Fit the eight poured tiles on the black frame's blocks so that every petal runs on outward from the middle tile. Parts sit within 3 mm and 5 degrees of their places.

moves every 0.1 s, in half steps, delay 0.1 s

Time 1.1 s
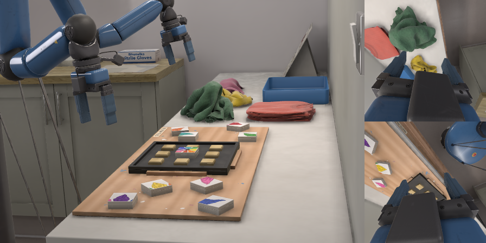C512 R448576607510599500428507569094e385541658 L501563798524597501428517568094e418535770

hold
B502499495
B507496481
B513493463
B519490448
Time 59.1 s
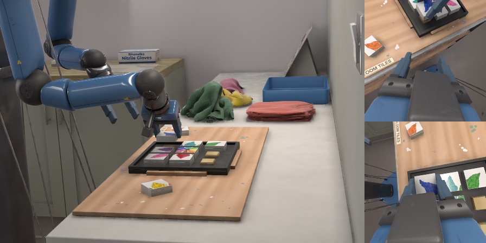C512 R490597656515573567598500479053e403555635 L457591686544572446423500437070e389541785

R500502500
R500510500
R498520501
R498522501
R498520501
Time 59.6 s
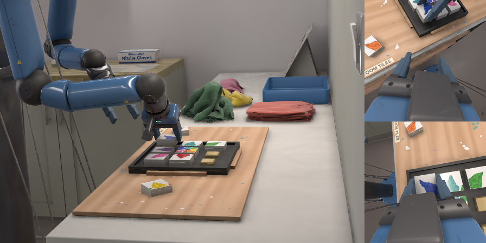C512 R489601656515573567598500479053e403555635 L457591686544572446423500437070e389541785

R500516500
R500514500
R500512500
R500508500
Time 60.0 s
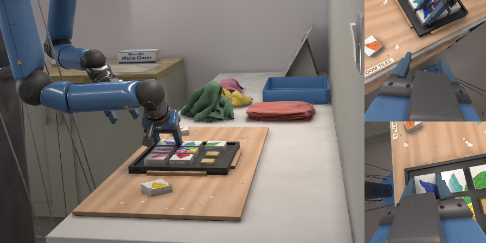C512 R489604656515573567598500479053e403555635 L457591686544572446423500437070e389541785

R500504500
hold
hold
R500500500
hold
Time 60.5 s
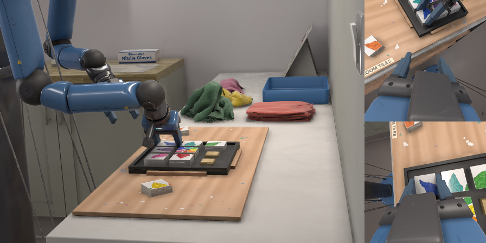C512 R489605656514573567598500479053e403555635 L457591686544572446423500437070e389541785

hold
hold
R500500500500500500510
R500500500500500500505
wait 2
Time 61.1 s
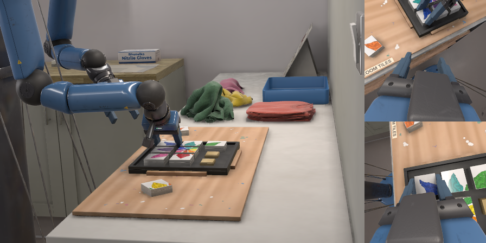C512 R489605656515573567598500479053e403555635 L457591686544572446423500437070e389541785

hold
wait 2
R500494500
R500486500
R500472500
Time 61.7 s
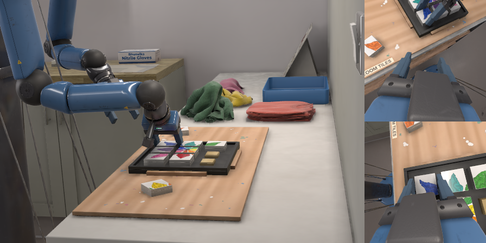C512 R489604656515573567598500479058e403555635 L457591686544572446423500437070e389541785

R500460500
R501466510500498500500
R501478523500494500512
R504486545500490500500
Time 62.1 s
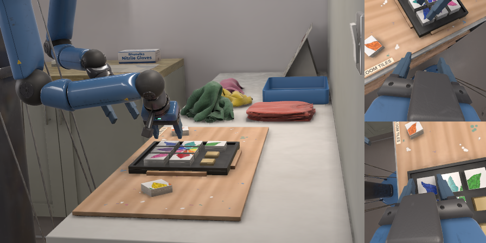C512 R490597658514573567598500480058e403555635 L457591686544572446423500437070e389541785

R509490565500490500500
R512494580500490500500
R513498589500488500500
R511500591502488499500
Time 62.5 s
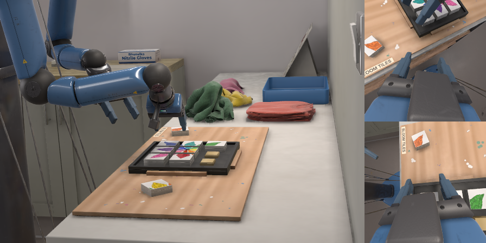C512 R492595673508574567599500488070e408555637 L457591686544572446423500437070e389541785

R511502591502490499500
R514502592500490500500
R512504593500488500500
R513504589500488500500
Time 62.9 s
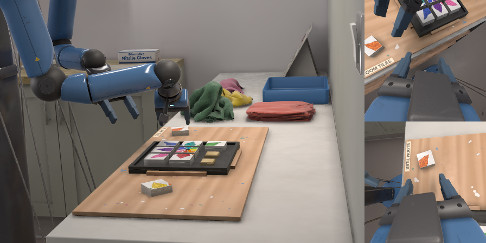C512 R494596694503573568600500496070e415553642 L457591686544572446423500437070e389541785

R510504581500490500500
R508504563500490500500
R506502544502492499500
R502500525502496499500
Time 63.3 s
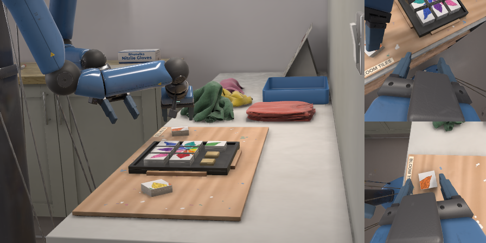C512 R496597710497574568600500505070e423550647 L457591686544572446423500437070e389541785

R501500510
hold
R500500500
hold
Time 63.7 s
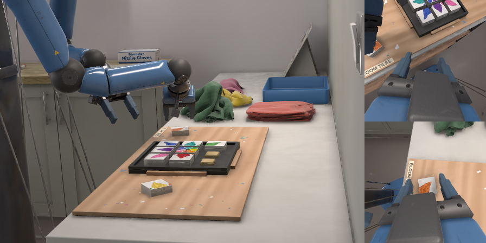C512 R497597712496573568600500506070e423550647 L457591686544572446423500437070e389541785

hold
R500516500
R499532498
R499538498
R500536500
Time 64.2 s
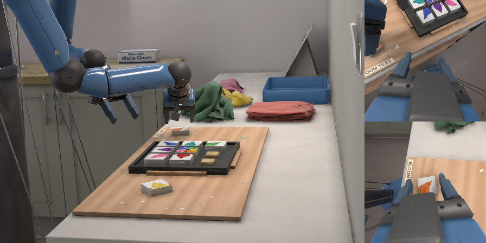C512 R497602712496573568600500506070e423550647 L457591686544572446423500437070e389541785

R500530500
R500520500
R500510500
hold
